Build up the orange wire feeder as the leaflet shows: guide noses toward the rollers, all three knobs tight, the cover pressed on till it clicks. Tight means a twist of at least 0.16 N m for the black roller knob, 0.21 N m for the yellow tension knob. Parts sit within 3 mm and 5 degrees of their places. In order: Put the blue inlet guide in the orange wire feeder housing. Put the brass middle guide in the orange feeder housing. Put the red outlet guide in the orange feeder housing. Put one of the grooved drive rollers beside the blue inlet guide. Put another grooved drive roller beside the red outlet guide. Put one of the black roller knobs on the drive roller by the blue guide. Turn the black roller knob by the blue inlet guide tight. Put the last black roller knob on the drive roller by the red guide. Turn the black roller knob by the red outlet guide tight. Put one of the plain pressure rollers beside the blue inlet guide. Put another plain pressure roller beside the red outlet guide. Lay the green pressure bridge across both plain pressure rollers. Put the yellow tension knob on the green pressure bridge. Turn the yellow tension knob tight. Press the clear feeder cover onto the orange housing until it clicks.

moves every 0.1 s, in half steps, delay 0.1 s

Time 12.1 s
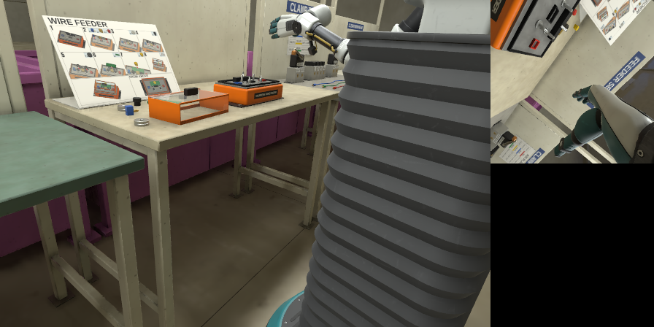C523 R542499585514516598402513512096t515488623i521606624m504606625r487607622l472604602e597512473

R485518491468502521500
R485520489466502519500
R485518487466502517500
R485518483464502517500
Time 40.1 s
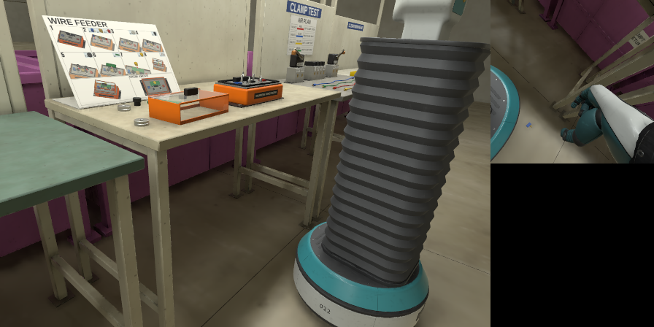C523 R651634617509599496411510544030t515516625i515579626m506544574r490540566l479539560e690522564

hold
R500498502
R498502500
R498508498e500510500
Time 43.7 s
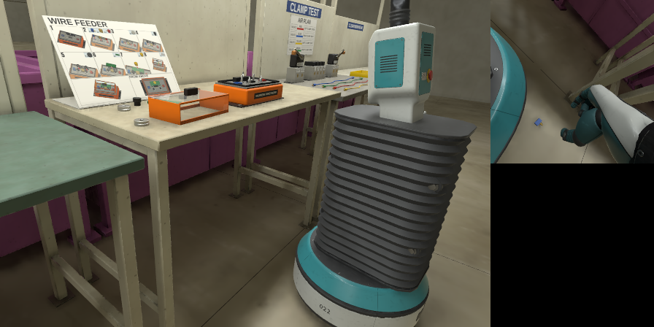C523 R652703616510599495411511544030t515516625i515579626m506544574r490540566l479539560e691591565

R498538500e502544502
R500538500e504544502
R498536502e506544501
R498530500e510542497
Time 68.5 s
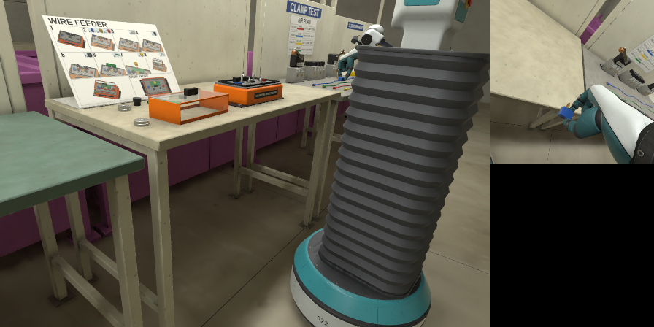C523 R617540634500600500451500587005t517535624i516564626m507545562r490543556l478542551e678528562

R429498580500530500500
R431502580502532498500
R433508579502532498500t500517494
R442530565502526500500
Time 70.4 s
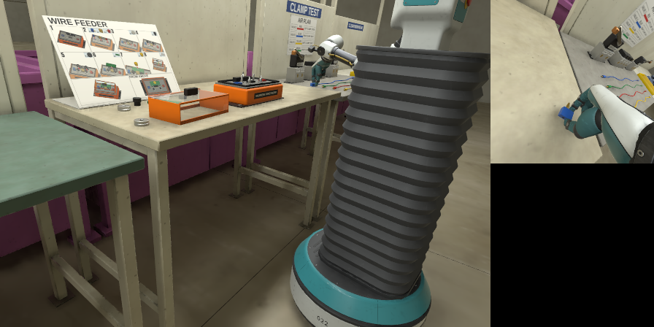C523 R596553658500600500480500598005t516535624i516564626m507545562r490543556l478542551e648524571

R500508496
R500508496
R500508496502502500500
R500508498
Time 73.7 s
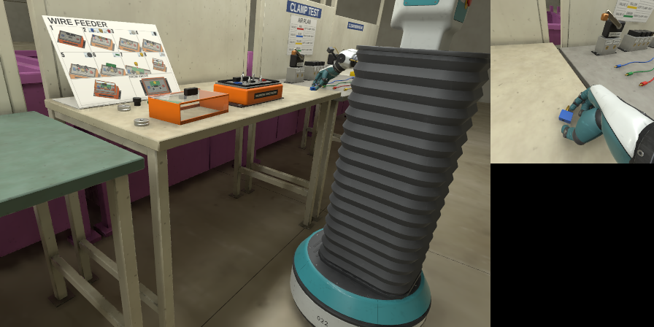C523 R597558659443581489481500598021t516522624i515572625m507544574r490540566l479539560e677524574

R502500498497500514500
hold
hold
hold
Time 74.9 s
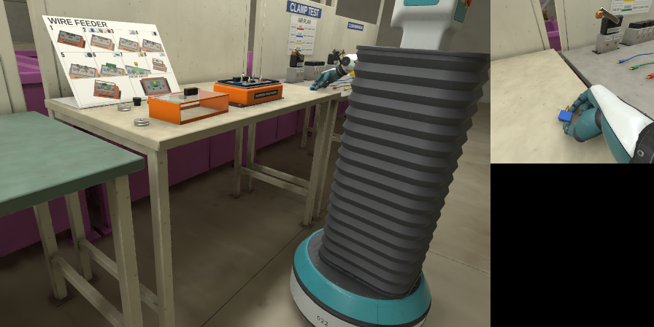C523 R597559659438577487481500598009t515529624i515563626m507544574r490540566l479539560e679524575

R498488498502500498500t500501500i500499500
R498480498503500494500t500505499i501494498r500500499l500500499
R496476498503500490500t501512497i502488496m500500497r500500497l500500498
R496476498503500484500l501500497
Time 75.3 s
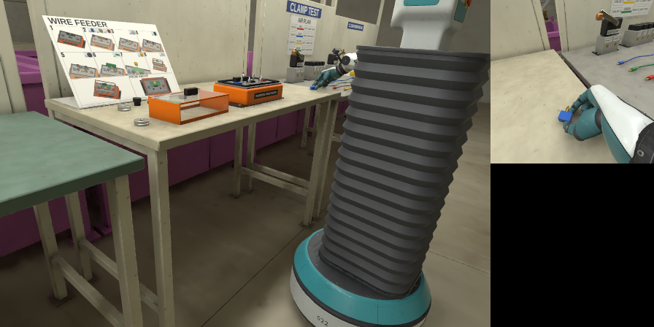C523 R597557659440579488481500598008t515530624i516561625m507544574r490540566l479539559e678524575

R496478498504500478500t501507498i501494498m500500497r500500497
R494480497504500474500m500500497r500500497l501500497
R492482497507500470500m500500497r500500497
R492484497507500464500m500500497r500500497l500500498
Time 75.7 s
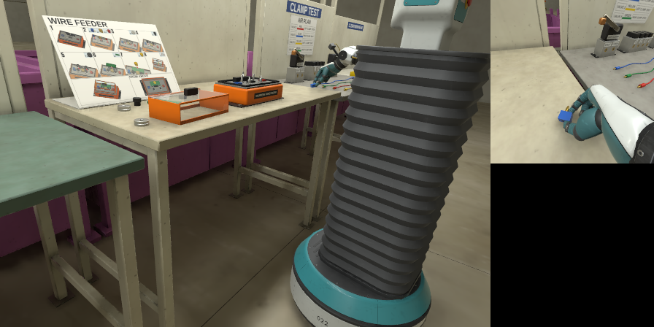C523 R597553659456589491481500598007t515531624i516561625m507544569r490540561l480539555e671525575

R492486497507500462500
R492488497507500462500t501508498i501492498m500500497r500501497l500501498
R492490495507500464500t501510497i501490497m500500497
R492490495507500464500t501511496i502488496m500500497l500501498
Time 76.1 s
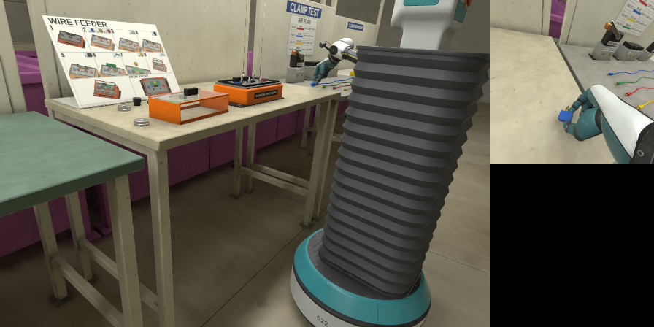C523 R597552659477597495481500598007t515531624i516561625m507544566r490541558l479540553e657525574

R492490497507500462500t501510497i502490497m500500497r499501498
R492492497509500463500t501506498i501494498m500501498l500501499
R492492495509500465500t501508498i501492497r500501499
R492494495507500464500t500506499i500494498r500502499l500501499
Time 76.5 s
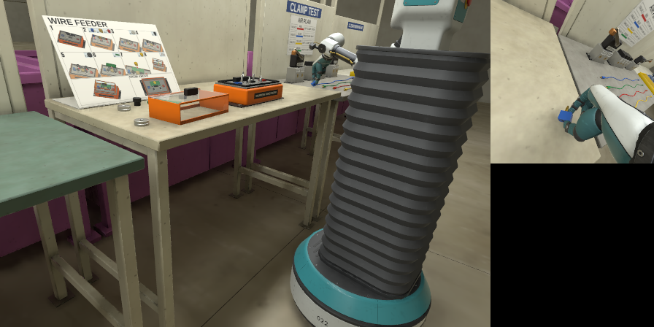C523 R596551659503600501481500598007t515531624i516561625m507545563r490542556l479541551e644523572

R492494497507500462500l500501500
R494498495507500462500r500501500
R494498495507500462500t501507498m500500501
R494498495507498464500
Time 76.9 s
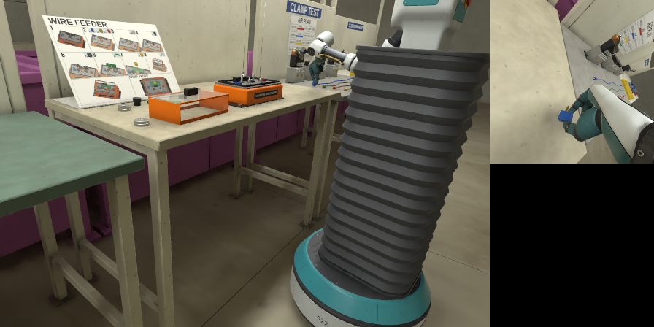C523 R596550659529596506481500598008t515530624i515561625m507545563r490543556l478542551e634520571

R492498495509498465500
R494502495509500465500
R492502495507500464500
R494502497507500464500
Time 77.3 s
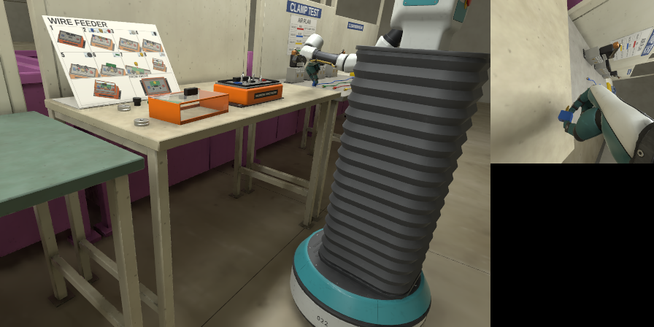C523 R595551659555583511480500598008t515531624i515561625m507545563r490543556l478542551e627516571

R494502495507500466500
R496502496506500472500
R498504498506500478500
R498506498506500482500
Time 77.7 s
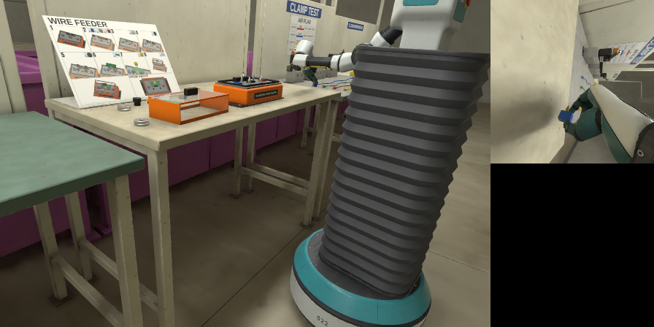C523 R595551659570570514480500598008t515531624i515561625m507545563r490543556l478542551e622512572

R498510498503500488500
R498512496501500492500
R500508496
hold
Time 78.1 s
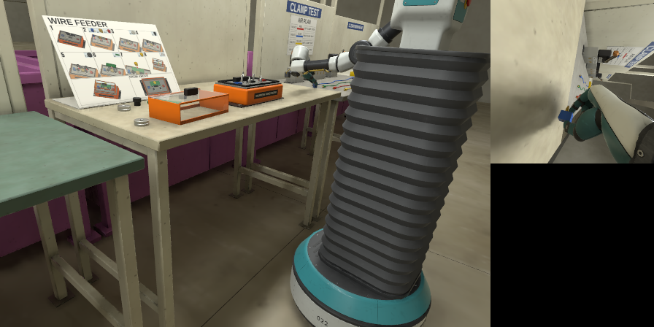C523 R595554658576564515480500598008t515531624i515561625m507545563r490543556l478542551e621511573

R500496498
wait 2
R500498498
R500502498
R500506498
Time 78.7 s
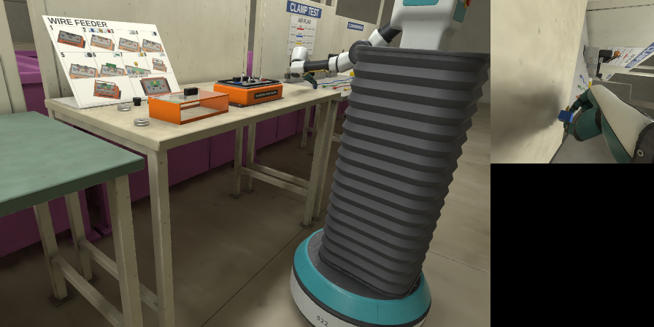C523 R595554659576564515480500598008t515531624i515561625m507545563r490543556l478542551e621511573

R500506496
R500504496
R500504496
R500502498
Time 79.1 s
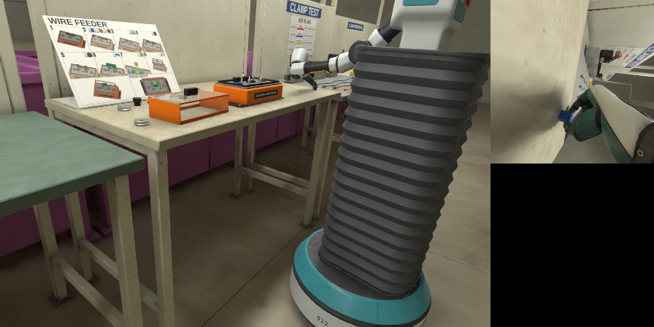C523 R595556658576564515480500598008t515531624i515561625m507545563r490543556l478542551e621511573

hold
R500496498t501509498i501491498
hold
Rm499500499
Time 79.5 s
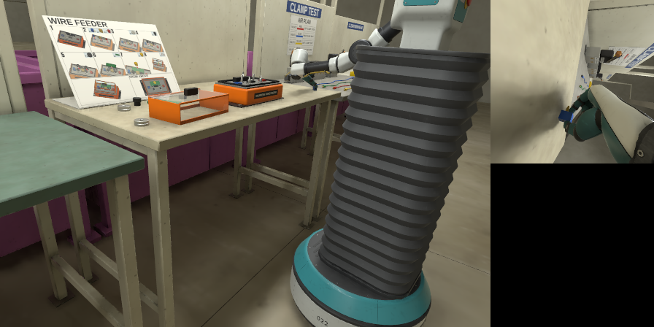C523 R595556659576564515480500598007t515531624i515561625m507545563r490543556l478542551e620511574

hold
hold
hold
Rt501505499i501495499
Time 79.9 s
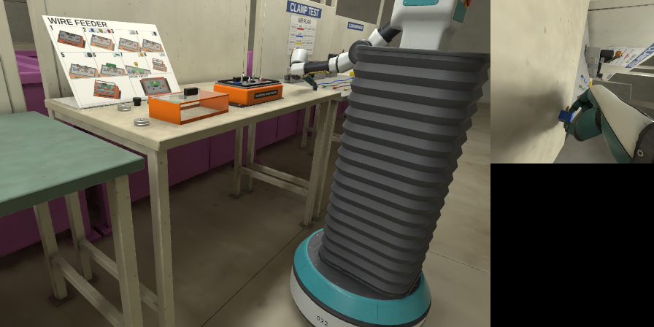C523 R595556659576564515480500598007t515531624i515561625m506545562r490543556l478542551e621511574

Rt500501500i500499500
Rt500498500i500502500
Rt500496500i500504500
Rt500491500i499510500m500500502r500499502l500499501
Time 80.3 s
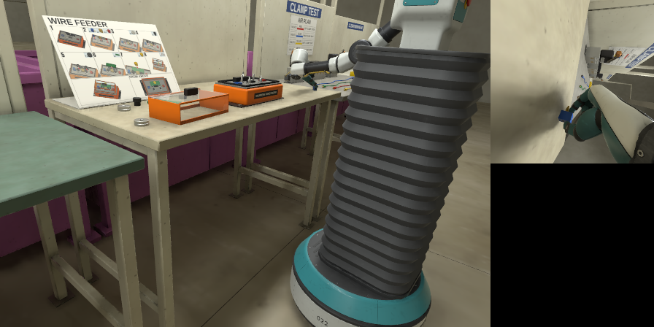C523 R595556659576564515480500598011t514528624i515564626m506545562r490543556l478542551e621511574

Rt500493500m500499505r500498503l500498503
Ri500505500m500497506r500497504l501497504
Rm500500505r500499506l501499505
Rm500501504
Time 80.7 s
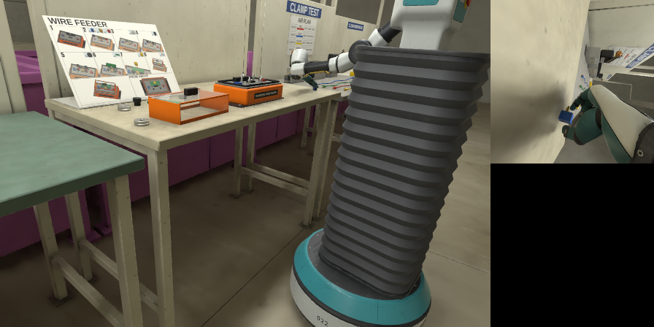C523 R595556659576564515480500598021t514522624i515572626m506544569r490540563l479539557e621511574

Rt501500500m500501504r500500504l500500503
R500486498m500500502
R500464498m500500502r500500502l500500502
R500446496500494502500m500500502
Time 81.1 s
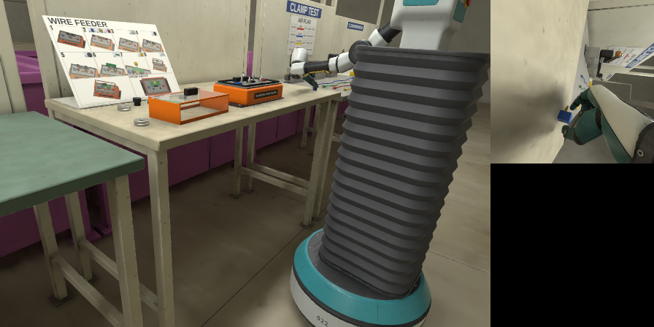C523 R595553659576564515480500598021t515521624i515572626m506544572r490540565l479539559e621511573

R501442494499486508500
R503454494497476512500
R505468494495470516500m500500501
R506482495495468516500
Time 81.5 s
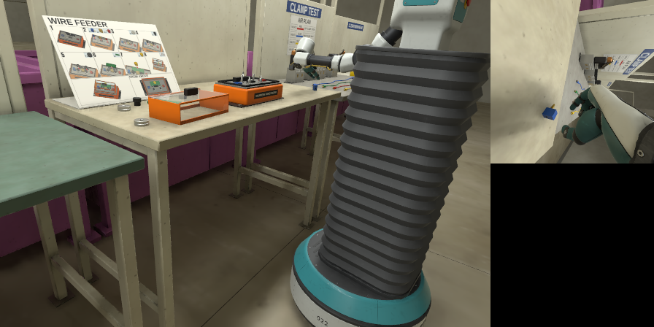C523 R595545658567570524465500594021t515521624i515572626m506544574r490541566l478539560e626517567

R506488497492468517500
R506492497493468515500
R504492496491468515500
R504492496491468515500
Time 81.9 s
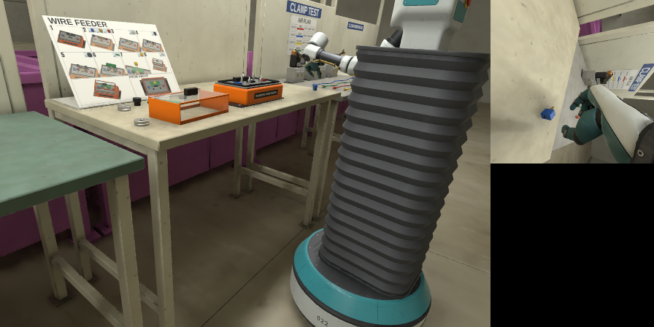C523 R596543658549580535442500582021t515521624i515572626m506544574r490541566l478539560e634522563

R506492497489468515500
R506494497489468515500
R506494499487466513500
R504494498487466513500
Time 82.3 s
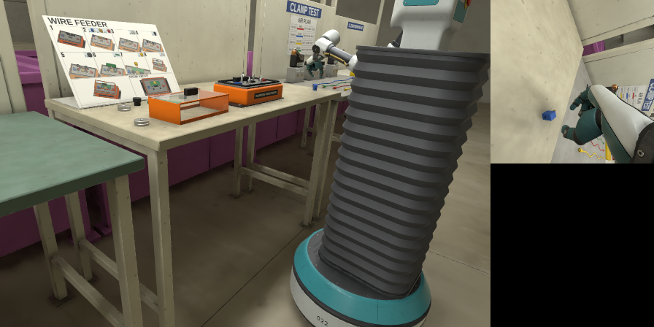C523 R596543658534586537426500568021t515521624i515572626m506544574r490541566l478539560e643525565

R504494498485468513500
R504494498485468511500
R504496498483468511500
R504496498483466509500
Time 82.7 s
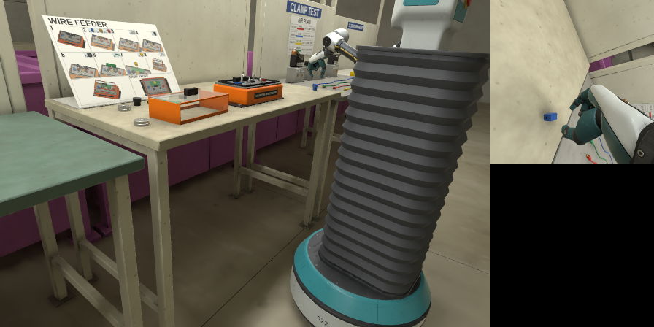C523 R596543658517593533411500546021t515521624i515572626m506544574r490541566l478539560e653525572

R504496500483466509500
R504494500481466508500
R502494500481468506500
R502496500482468504500
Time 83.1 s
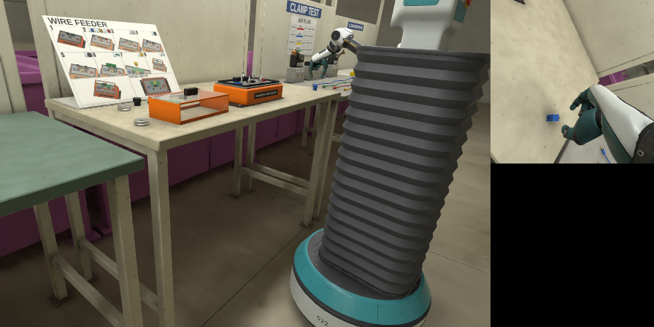C523 R597543659506597524403500523021t515521624i515572626m506544574r490541566l478539560e663521583

R502498500482468504500
R502496502480468502500
R502494502480468502500
R502494500482468502500
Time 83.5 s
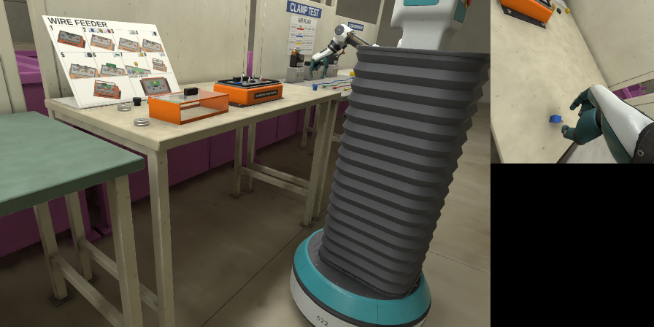C523 R597543659500599513400500503021t515521624i515572626m506544574r490541566l478539560e666515593

R502496500482468500500
R502496500484472499500
R500496500488478499500
R500496498492486499500
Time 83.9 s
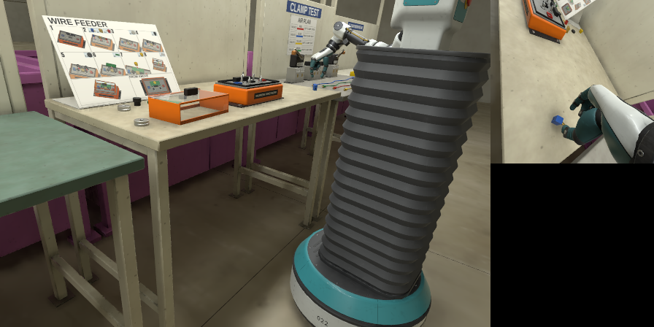C523 R597543659499600501402499482021t515521624i515572626m506544574r490541566l478539560e662510599

hold
hold
hold
hold
R498516496500498498500t500501500
